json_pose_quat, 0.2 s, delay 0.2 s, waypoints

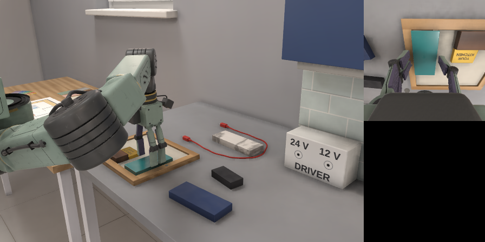R 540 -92 46, 0 0 -100, 1 100 0, 67. Base. Camera 81 -798 442, 59 73 -34, 76 -64 -4
{"arm": {"position": [0.540, -0.092, 0.046], "rotation": [0.002, 0.004, 1.000, -0.002], "gripper": 0.067}, "base": [0.000, 0.000, 0.000]}

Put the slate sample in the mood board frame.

{"arm": {"position": [0.569, -0.146, 0.080], "rotation": [0.000, 0.000, 1.000, 0.001], "gripper": 0.095}}
